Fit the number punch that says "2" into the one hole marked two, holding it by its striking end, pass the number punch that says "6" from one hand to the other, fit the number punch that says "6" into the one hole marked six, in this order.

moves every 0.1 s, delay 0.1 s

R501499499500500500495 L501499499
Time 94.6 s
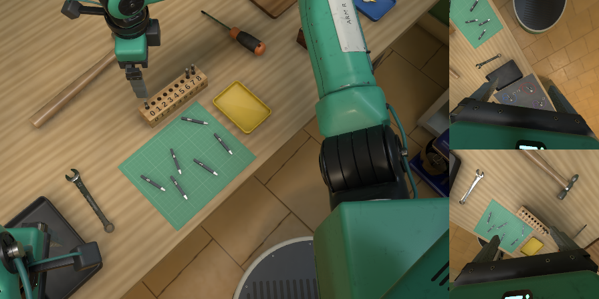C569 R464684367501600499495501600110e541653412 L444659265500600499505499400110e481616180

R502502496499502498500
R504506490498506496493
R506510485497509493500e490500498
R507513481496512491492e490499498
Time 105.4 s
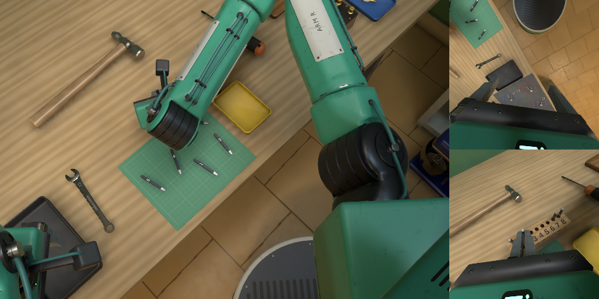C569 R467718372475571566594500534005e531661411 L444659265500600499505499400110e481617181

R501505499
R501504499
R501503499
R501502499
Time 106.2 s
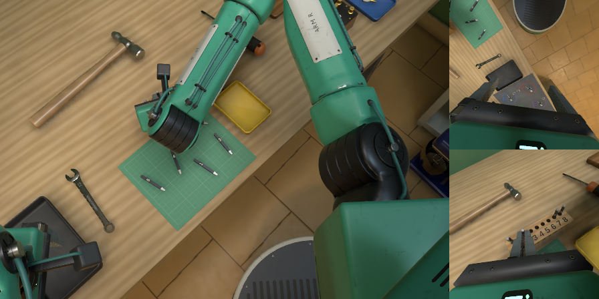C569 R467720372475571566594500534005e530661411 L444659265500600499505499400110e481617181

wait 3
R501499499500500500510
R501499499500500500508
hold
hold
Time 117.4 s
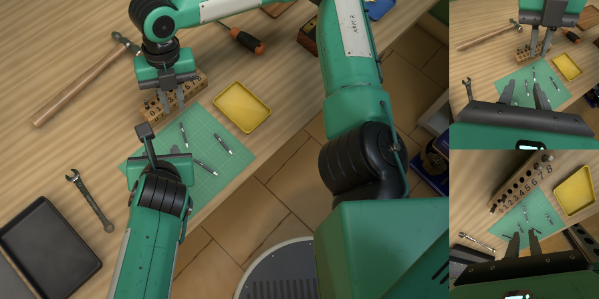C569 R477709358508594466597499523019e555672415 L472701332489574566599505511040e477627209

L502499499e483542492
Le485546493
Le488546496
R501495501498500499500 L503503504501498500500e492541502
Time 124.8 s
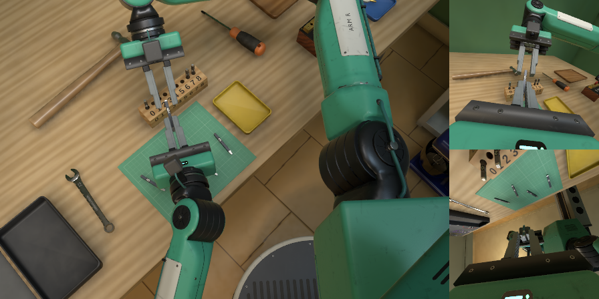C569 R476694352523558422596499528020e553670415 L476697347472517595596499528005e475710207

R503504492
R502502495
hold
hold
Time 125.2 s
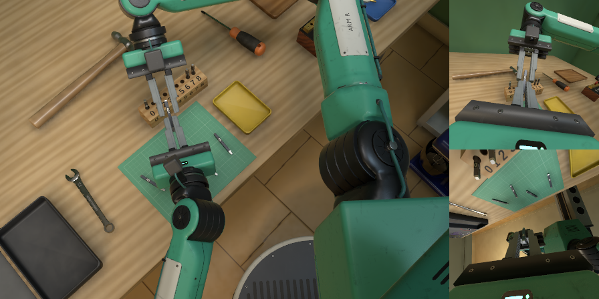C569 R476696349524558422596498528017e553670415 L476697347472517595596499528005e475710207

R501498499500500501482
hold
hold
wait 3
L501499499500500501513
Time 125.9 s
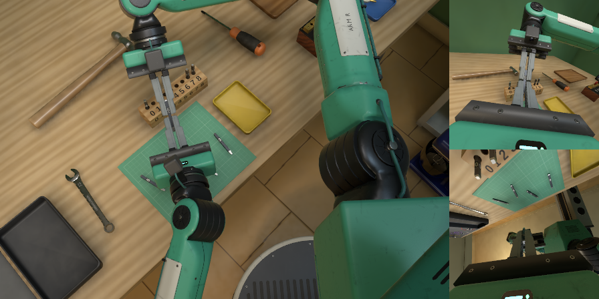C569 R476696349523558422596499528005e553670415 L476696347472517595596499528005e475710207

hold
hold
hold
L502498496
L504497489
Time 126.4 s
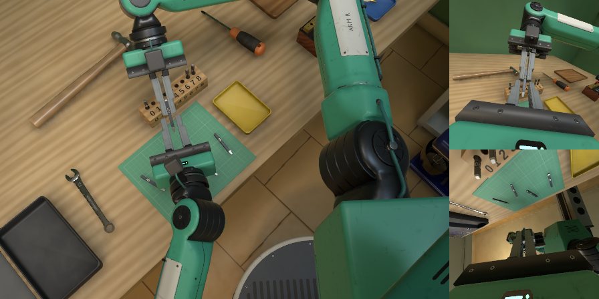C569 R476696349523558422596499528005e553670415 L476696347472517595596500528018e475710206

R501500501502502499500 L506494481500500500504
R501501504505505499500 L507491475
R502501507508508499500 L507485470500501500510e494492476
R502502510511510498500 L507479466e492486473
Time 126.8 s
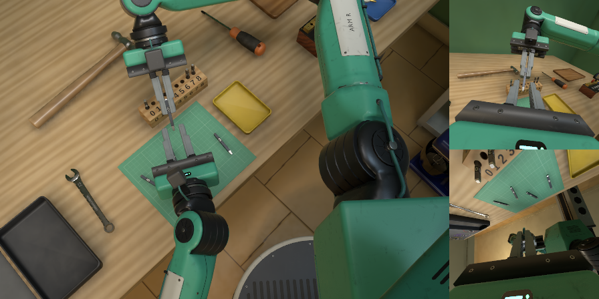C569 R476697350521560423597497524005e554671415 L478694340472517595596500528022e474710201

R501503512513511498500 L506477467500500500508e492485474
R501503513513511498500 L504479471e494486478
R501502513513511497500 L503485481e496489485
R502502513513512497500 L503493492e498494494
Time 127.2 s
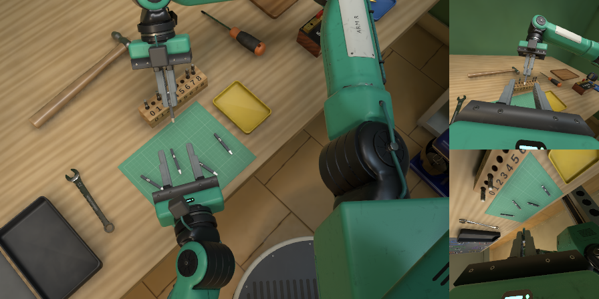C569 R476698356512573433599491507005e559673415 L480686326473517595596500528040e471704189

R502503513513512498500 L501498498
R502503513513511498500
R502502513513511497500 L501498499
R502502513513512497500
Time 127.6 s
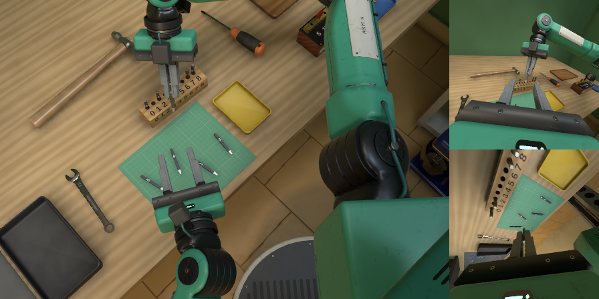C569 R477700363504586449598487485005e562674415 L481684324473517595596500528040e471703187

R502502513513511498500
R502501513513511498500
R503501513513512498500e498503499
R503502514513512498500
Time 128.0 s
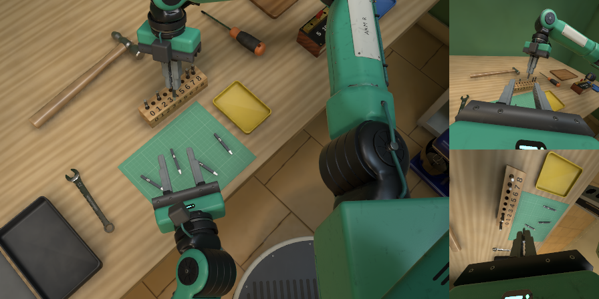C569 R477701368500593464594488468005e562673415 L481684324473517595596500528040e471703187

R503502514513511498500
R503501513513511497500
R503501513513511497500
R503502514512511498500
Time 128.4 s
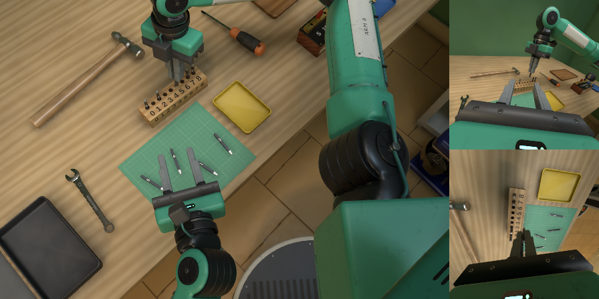C569 R478703374499599483586493450005e562674415 L481684324473517595596500528040e471703187

R503506514510509498500
R504512513508507498500
R504516511505504499500
R503517508
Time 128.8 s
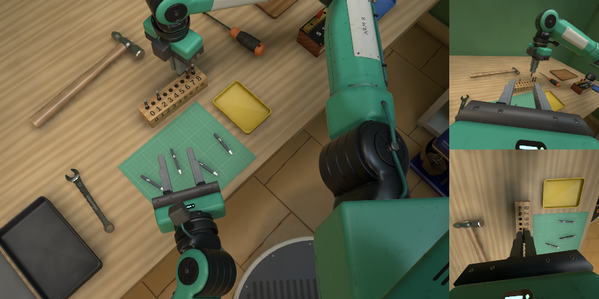C569 R479707382501600500578499437005e563674415 L481684324473517595596500528040e471703188

R502512506
hold
R501500499
hold
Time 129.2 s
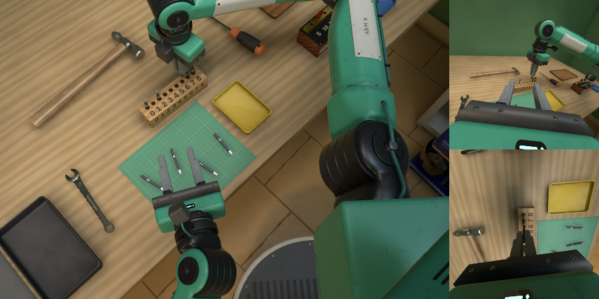C569 R479712384501600500578499437005e564674415 L481684324473517595596500528040e471703187

hold
R501499499
R500502499
R500504499
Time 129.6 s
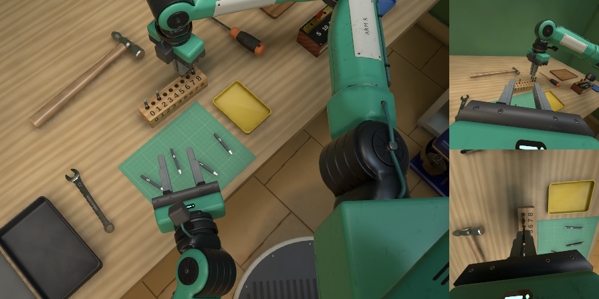C569 R479712384501600500578500437005e564674415 L481684324473517595596500528040e471703187

R500504498
R500504498
R500504499
R501504499
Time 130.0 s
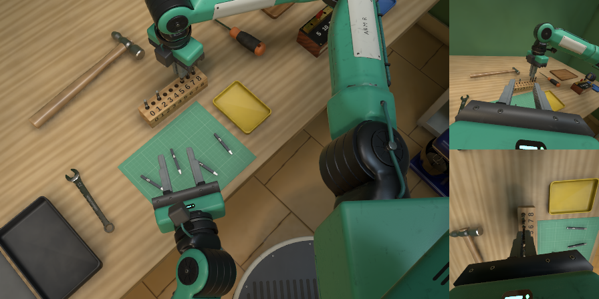C569 R479715383501600500578499437005e564674415 L481684324473517595596500528040e471703187

R501504499
R501504499
R501504499
R501505499
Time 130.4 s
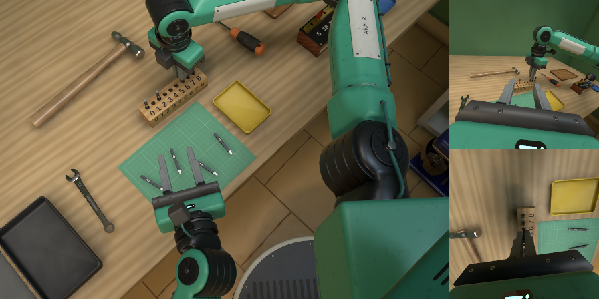C569 R479717383501600500578499437005e565674415 L481684324473517595596500528040e471703187

R501505500
R501504499
R501504499
R501504499
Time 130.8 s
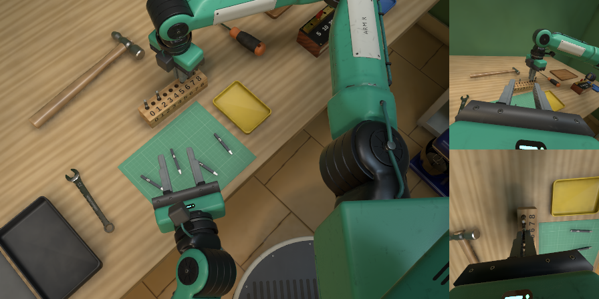C569 R479719383501600500578499437005e565674415 L481684324473517595596500528040e471703187

R501504499
R501504499
R501504500
R501504500
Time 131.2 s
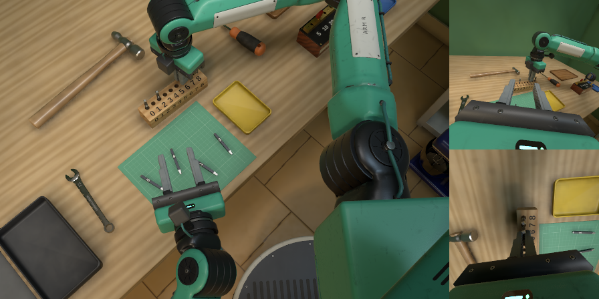C569 R479722384501600500578499437005e565674415 L481684324473517595596500528040e471703187

R501503499
R501503499501500500500
R501499499500500500500
hold
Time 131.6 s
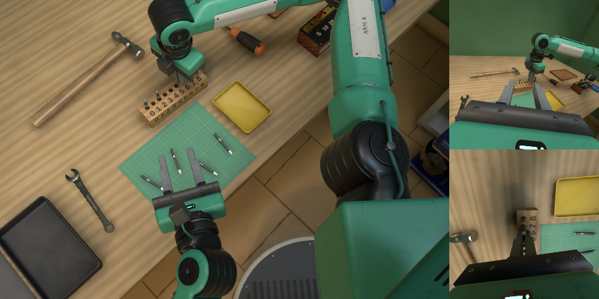C569 R479723384501600501578500437005e565674415 L481684324473517595596500528040e471703187

hold
hold
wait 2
R501499499501500500510
R501499499501500500508
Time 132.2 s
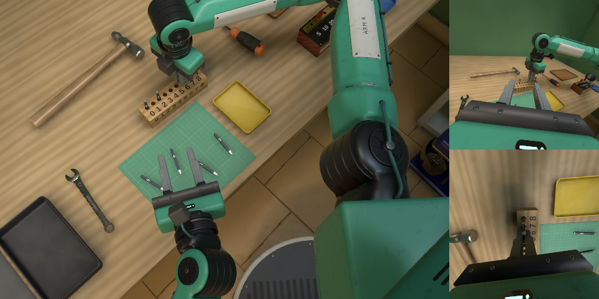C569 R479723384501600500578500437005e565674415 L481684324473517595596500528040e471703187

hold
hold
R501495499
R501488499
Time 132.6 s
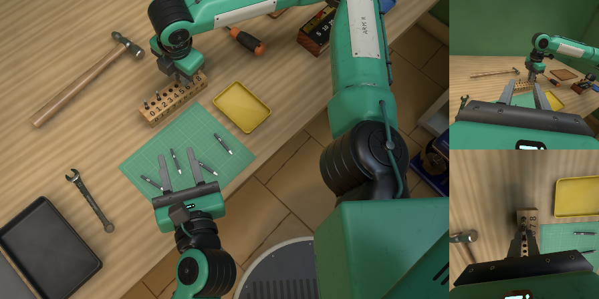C569 R479722384501600501578500437013e565674415 L481684324473517595596500528040e471703187

R501480499500500500505
R501473499
R501467498500500500519
R501461498
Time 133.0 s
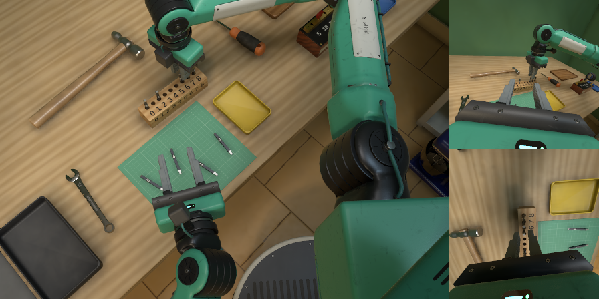C569 R479711384501600501578500437035e564673415 L481684324473517595596500528040e471703187

R501460498500500500514
R501464498
R501475499
R501489499
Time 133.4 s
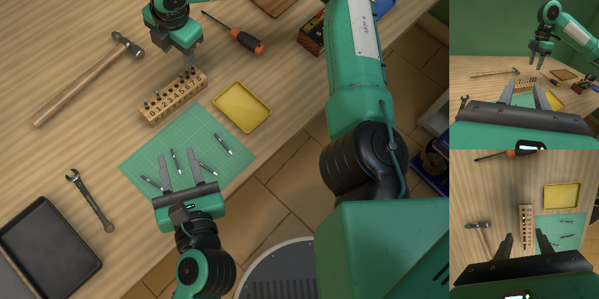C569 R479698383500600501578500437049e561672415 L481684324473517595596500528040e471703187

hold
hold
R501499499
hold
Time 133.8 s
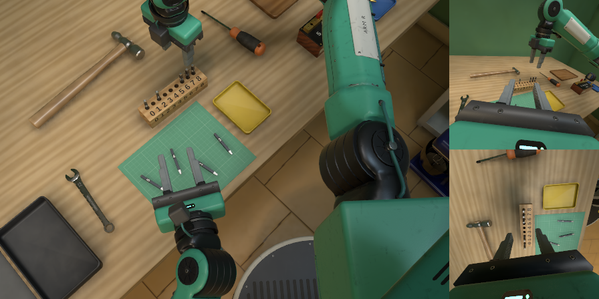C569 R479696383501600501578500437049e560671415 L481684324473517595596500528040e471703188

hold
hold
hold
hold
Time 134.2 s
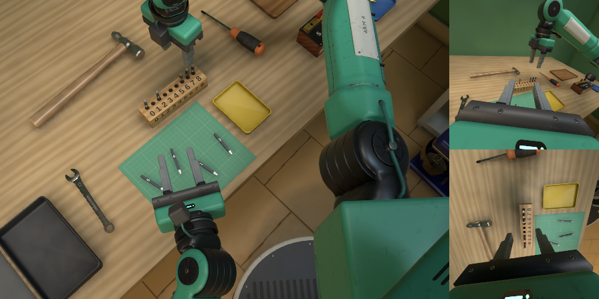C569 R479696383501600501578500437049e560671415 L481684324473517595596500528040e471703187

done
